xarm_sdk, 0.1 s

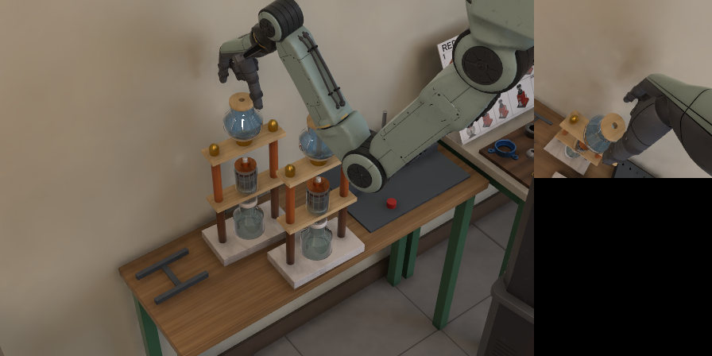R 634 61 480, 0 0 -100, 99 -14 0, 76, tips 19 -5 149, 24 121 150, 7 59 116, -14 48 80. Base. Camera -410 994 1509, 53 -51 -68, -71 -71 -2
arm.set_servo_cartesian([634.2, 61.5, 479.5, 179.9, 0.2, 82.2])
arm.set_gripper_position(561)
arm.move_thumb(19.2, -5.1, 149.2)
arm.move_index(23.9, 120.7, 150.3)
arm.move_middle(6.7, 59.3, 115.6)
arm.move_ring(-13.6, 48.3, 79.8)
base.move(0.0, 0.0, 0.0)

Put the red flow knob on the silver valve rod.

arm.set_gripper_position(607)
arm.move_thumb(20.1, -12.5, 147.7)
arm.move_index(19.2, 125.5, 148.6)
arm.move_middle(7.7, 52.3, 91.6)
arm.move_ring(-13.6, 48.1, 79.3)
